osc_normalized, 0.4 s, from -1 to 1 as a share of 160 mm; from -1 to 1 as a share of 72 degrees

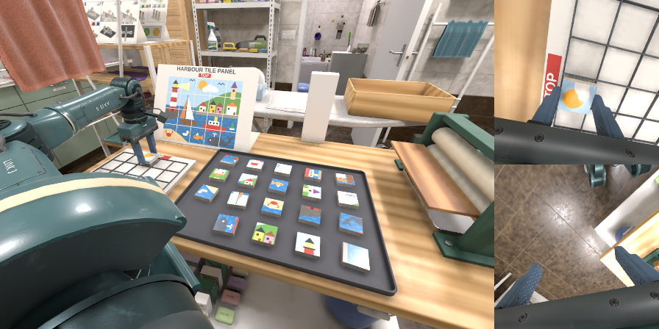R 380 -338 1098, 0 0 -100, 0 100 0, 110. L 230 721 841, 0 0 -100, -86 -52 0, 47. Base. Head 49 34. Camera 88 67 1196, 55 62 -56, 75 -66 0

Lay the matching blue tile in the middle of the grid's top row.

[0.000, 0.000, 0.000, 0.000, 0.000, 0.000, -1.00, 0.002, 0.000, -0.057, 0.000, 0.000, 0.000, -0.13, 0.000, 0.000, 0.000, 0.000, 0.000]
